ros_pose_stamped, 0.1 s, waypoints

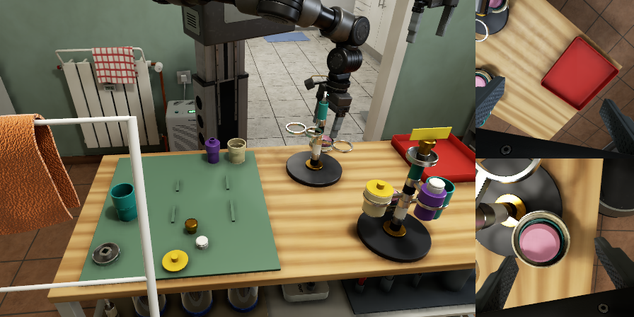R 445 74 113, -2 -13 -99, -98 18 0, 89. L 563 264 393, 0 0 -100, 0 100 0, 110. Base. Camera 1112 -619 647, -71 40 -58, 50 87 0
right_pose: {position: {x: 0.4455, y: 0.0740, z: 0.1127}, orientation: {x: 0.637, y: -0.768, z: 0.044, w: 0.051}}
right_gripper: {position: 0.0887}
left_pose: {position: {x: 0.5627, y: 0.2643, z: 0.3930}, orientation: {x: 0.000, y: -1.000, z: 0.000, w: 0.001}}
left_gripper: {position: 0.1100}
base: {forward: 0.0000, left: 0.0000, turn_left: 0.000}

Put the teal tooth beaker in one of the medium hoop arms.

right_pose: {position: {x: 0.4070, y: 0.0269, z: 0.1627}, orientation: {x: 0.637, y: -0.767, z: 0.044, w: 0.057}}
right_gripper: {position: 0.0894}
left_pose: {position: {x: 0.5624, y: 0.2644, z: 0.3932}, orientation: {x: 0.001, y: -1.000, z: 0.000, w: 0.000}}
